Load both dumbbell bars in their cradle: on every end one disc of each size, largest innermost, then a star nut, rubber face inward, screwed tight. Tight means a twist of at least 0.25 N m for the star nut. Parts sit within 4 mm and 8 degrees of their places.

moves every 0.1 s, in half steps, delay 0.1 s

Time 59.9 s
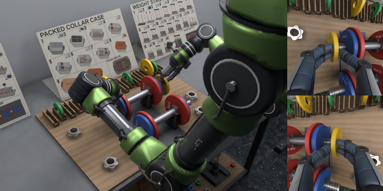C538 R529686512453588506564529572012t500482645i512511647m488511647e615660452 L477686467500588547579471553012t500515644i512486647m488487646e526659375

R502484489473484533500t500488501i500515500m500515500 L512486497527516467500t500513501i500487500m500487500
R496482484476486528500t500494501i500506500m500506500 L516484500524514472500t500506501i500494500m500494501
R491488477484490520500t500488500i500512500m500512500 L519486504516510482500t500513500i500488500m500488500
R486494474t500482500i500517500m500517500 L524494507t500518500i500483500m500483500
R479500470t500485500i500517500m500517500 L532498515503502495500t500515500i500482500m500481500
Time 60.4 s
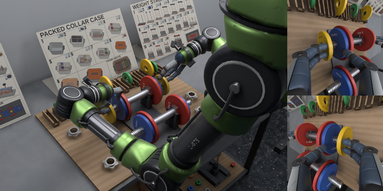C538 R528683510436575485547554570043t500468646i512527646m488527647e615659456 L480683468524575561576446537041t500530645i512472646m488472647e522658375

R470500466t500492500i500514500m500514500 L538502522i500485500m500484500
R463500463t500499500i500509500m500509500 L541500530i500493499m500489499
R461500464 L540500532i500498500m500494499
R466500469 L535500529
R474500477m500499500 L527500521i500502500m500502500
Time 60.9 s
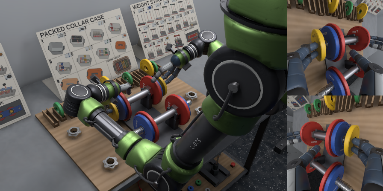C538 R523683503435574484546555570077t500454645i512548646m488548647e614659453 L487683472526574562575444536077t500545645i512452646m488450646e524659375

R484500485i500498500 L519500512i500503501m500506501
Ri500497500m500497500 Li500504500
Ri500496500m500497500 Li500505501m500506501
Ri500496501m500496500
Ri500495501m500495500 Li500506500m500506500
Ri500494501m500494500 Li500507500m500507500
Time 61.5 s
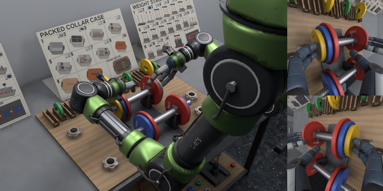C538 R519683501435574484546555570076t500455646i512548647m488548646e614659452 L490683475525575562575445536075t500545645i512452647m488452646e526659376

R506492507i500493500m500494500 L496492499500500500500m500508500
R517480521500500500500i500493500m500493500 L481482496498500502500i500507500
R521472549505504493500t500508500i500499500m500499500 L464472506494498508500t500491500i500501500m500501500
R518470578515510482500t500512500i500503500m500502500 L448470526486494520500t500488500i500498500m500498500
R507482603521514475500t500512500i500505500 L442478554477488528500t500488500m500496500
R495496622527516467500t500512500 L445490582473484535500t500488500m500497500
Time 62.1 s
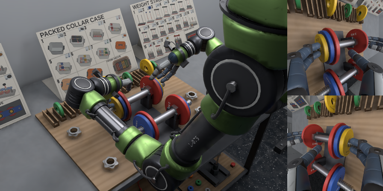C538 R522680507437577487549552570067t500461646i512545647m488544646e613658455 L485680476522577560577449539066t500538645i512456646m488456646e523658378

R487512632529518465500t500512500 L454504607471482537500t500488500
R484522637531520464500t500512500m500501500 L468518622471482537500t500488500
R482528637533520464500t500502499i500496500m500495500 L480528631471480537500t500498499i500505500m500505500
R481530635533520464500t500509496i500487499m500487499 L487534636471478535500t500492497i500513500m500514500
R482528623531518466500t500504500i500493500m500492500 L494534626474480532500t500497500i500507500m500507500
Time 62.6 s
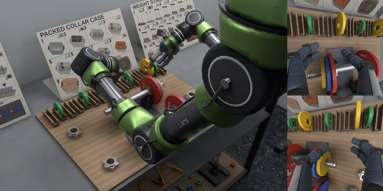C538 R519683534456590509566525570053t500477646i512547647m488546646e603650470 L475682496496590544580477555051t500522645i512454646m488454646e516649395

R485524600524514472500t500503501i500488500m500488501 L497528605479484527500t500498501i500512500m500512500
R489518568518510482500t500500502i500488500m500489501 L500518572486488520500t500500502i500512500m500512500
R494508536512506489500i500488500m500488500 L501508539492494512500i500512500m500512500
R499502513i500488500m500488500 Li500512500m500512500
Rt500501500i500491500m500496500 Lt500496498i500503499m500503499
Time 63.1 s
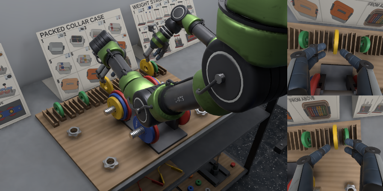C538 R517688554474593527575502566032t500480645i512530647m488528647e595641479 L473688516477593528576499565031t500520645i512472647m488471647e515637413

Rt500511496i500493498m500493498 L502498498500500502500t500486494i500509497m500509497
Rt500499500i500497500m500497500 Lt500501500i500505500m500505500
Rt500502499i500497499m500497499 L500500498i500503501m500503501
Rt500506497i500492498m500492498 Li500501501m500501501
Rt500498500i500501500m500500501 Lt500496499i500503499m500503499
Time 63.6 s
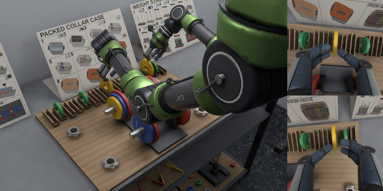C538 R517688554475593528575500566020t500483644i512521646m488520646e594641479 L473688517476593528576500565019t500516644i512481646m488480646e516637413

Rt500503500i500497500m500497500 Lt500501500i500501500m500501500
R500498498t500493503i500502502m500502502 Lt500496498i500503499m500503499
Lt500504501i500499501m500500501
hold
Li500499501m500499501
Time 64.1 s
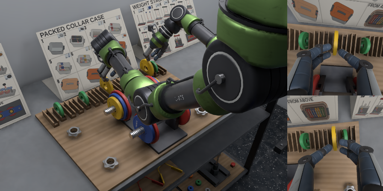C538 R516688554475593528575500566019t500483645i512519646m488518647e594640479 L473688517475593528576500565017t500516644i512483646m488483646e516637413

Lt500501501
hold
R499498496
R498508498 L500508500
R494518501 L497518503
R491530506 L493530506
R490536508 L492536508
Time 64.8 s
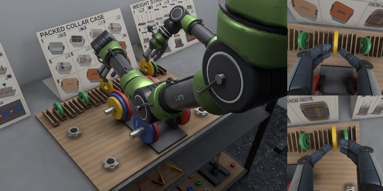C538 R516689554475593528575500566021t500481645i512519647m488519647e594640480 L473689517476593528576500565021t500519646i512482647m488482647e515636414

R491532506 L491532506
R493524506t500504500i500496500m500495500 L493526506t500495500i500504500m500504500
R497514503t500505500i500495500m500494500 L497514503i500505500m500505500
R498508500t500505500i500495500m500494500 L500508500t500495500i500505500m500505500
Rt500505500i500495500m500494500 Lt500495500i500505500m500505500
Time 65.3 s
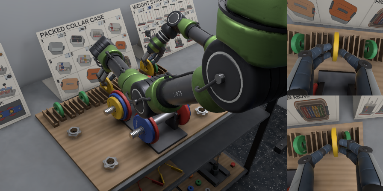C538 R514696556475593528575500566015t500483646i512516647m488516647e592638482 L471696519476593528576500565015t500516646i512484647m488484647e514633416

Rt500505500i500495500m500494500 L502500498t500495500i500505500m500505500
Rt500501500i500495500m500496500 Lt500499500i500505500m500505500
Rt500501500i500499500m500497499 Lt500495498i500504499m500504499
Rt500511495i500493496m500490495 Lt500485493i500511495m500511495
Rt500521489i500486493m500484492 Lt500476487i500517491m500517491
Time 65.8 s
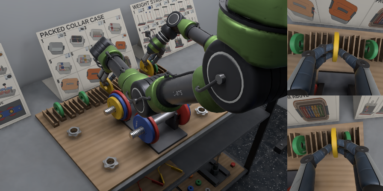C538 R514696556475593528575500566008t500486646i512512647m488511648e592637482 L471696519475593528576500565007t500513646i512489647m488489647e514633416

R500488498t500527484i500481490m500478489 L502486498t500474485i500519490m500519490
R501468496t500525486i500481491 L502464498i500519491m500519491
R504448491 L501438485m500520490
R511428483 L496416466499500504500i500520490
R524428462 L493412432497502507500t500476487
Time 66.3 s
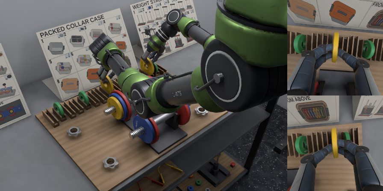C538 R514693556475593528575500566005t500489645i512511646m488511647e592638481 L471692519476593528576500565005t500511645i512489646m488489646e514634416

R541440435 L485420399496502509500
R558460411 L482438373494504512500
R567476397 L478452357494504512500
R574488389 L483464350492504512500
R575494387 L486470347492502512500
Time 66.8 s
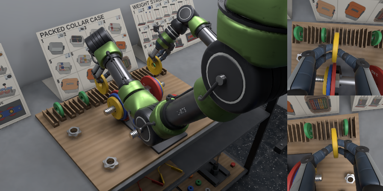C538 R523683542475593529575500566005t500489644i512511646m488511647e600648471 L468679497470592526577507563005t500511644i512489646m488489646e517645403

R575500387 L498480347494502510500
R575502387 L515490349
R575504387 L535504353
R575504387 L552514359500498498500
R575504387 L570522365501498494500
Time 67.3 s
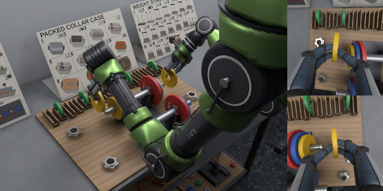C538 R537684522475593529575500566005t500489644i512511646m488511647e613659452 L469676471466591524577512562005t500511644i512489646m488489646e525657384

R573504387 L582528373504496491500
R571504386 L592532379506496488500
R569506386 L597534386508496488500
R562504394 L594532399506496488500
R550504411 L582528416506496488500
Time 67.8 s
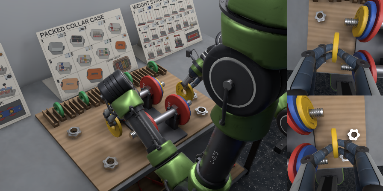C538 R553686498475593529575500566005t500489644i512511646m488511647e628664431 L487683443471592527576505564005t500511644i512489646m488489646e542664362

R535502437 L561518441504498491500
R519500465 L536510467
hold
hold
hold
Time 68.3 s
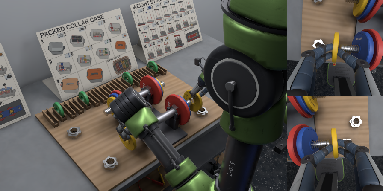C538 R558686488475593528575500566005t500489644i512511646m488511647e637663421 L497686434475593528576500565005t500511644i512489646m488489646e554663349

R503496495
hold
hold
R497496495503502497500 L506496501497496505500
R492498492506502492500 L512496506494494508500
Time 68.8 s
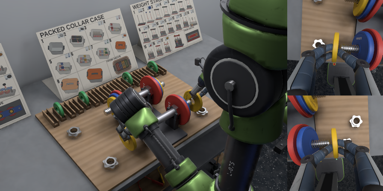C538 R558686488475593528575500566005t500489644i512511646m488511647e637663421 L497687434476593528576500565005t500511644i512489646m488489646e554663349

R489496488t500523488i500480490m500478489 L514494509
R489496488 L516494509
R491494488500500500500 L514494509502500502500
R489496486497498505500 L514496509505502497500t500477488i500521489
R486496485494496508500 L517496511509504494500
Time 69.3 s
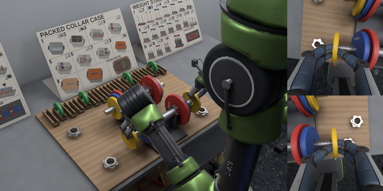C538 R556687486479593531576496565005t500489644i512511646m488510647e637663421 L499686436472593525574504567005t500511644i512489646m488489646e554663349

R484500483490494512500t500518491i500485493m500483492 L519500512510506490500t500482492i500516493m500516493
R487498487487492517500t500506498i500495498m500494498 L516498509513508485500t500494498i500506498m500506498
R494496491484492520500t500499500i500501500m500501500 L509496504516512480500t500501500i500499500m500499500
R499494496477488526500t500498500i500502500m500502500 L504494499523514474500t500502500i500498500m500498500
R502492498474486530500t500501500i500500499m500499500 L503492497526518470500t500499499i500500499m500501500
